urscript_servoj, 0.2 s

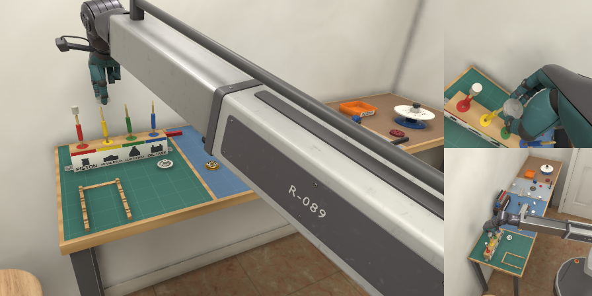R joints -32 102 272 -10 -67 17, 776 433 193, -2 0 -100, 96 27 -2, 26, tips 15 25 122, 25 66 123, 6 66 123, -8 29 65, -16 31 57. Torso joints 522. Base. Camera -29 282 475, 86 -18 -48, -18 -98 4
servoj([-0.5536, 1.7758, 0.272, -0.1737, -1.1686, 0.2997])
rq_move(183)
set_thumb([0.015, 0.025, 0.122])
set_index([0.025, 0.066, 0.123])
set_middle([0.006, 0.066, 0.123])
set_ring([-0.008, 0.029, 0.065])
set_little([-0.016, 0.031, 0.057])
set_torso([0.522])
set_base([0.000, 0.000, 0.0000])

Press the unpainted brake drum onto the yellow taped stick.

servoj([-0.5662, 1.7659, 0.273, -0.1825, -1.1602, 0.3152])
rq_move(223)
set_thumb([0.017, 0.042, 0.117])
set_index([0.023, 0.057, 0.121])
set_middle([0.005, 0.059, 0.120])
set_ring([-0.008, 0.029, 0.063])
set_little([-0.016, 0.031, 0.058])
set_base([0.000, 0.000, -0.0002])
